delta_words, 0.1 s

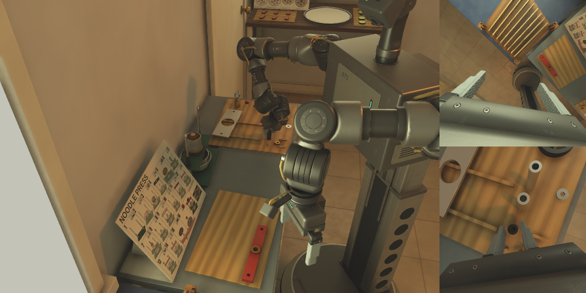R 192 1112 1534, -15 90 42, 94 1 33, 31. L 143 697 570, 0 100 0, -31 0 95, 110. Base. Camera 1168, -2 61 79, 100 4 0

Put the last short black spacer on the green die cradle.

R right 1 tipaway 0 close 31 L right 0 B500500500
